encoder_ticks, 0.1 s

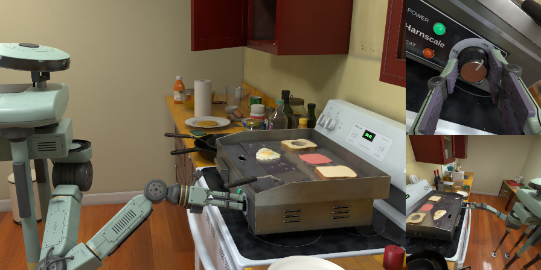R joints 102 58 -73 136 -145 53 1, 725 -247 75, 98 -13 -18, -2 -85 53, 38. Torso joints 606. Base. Camera 404 -1396 627, 18 95 -27, 98 -19 0
3207,2707,1216,3592,402,2657,2061,38,606,0,0,2048

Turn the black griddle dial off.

3210,2711,1214,3591,404,2651,2052,50,606,0,0,2048
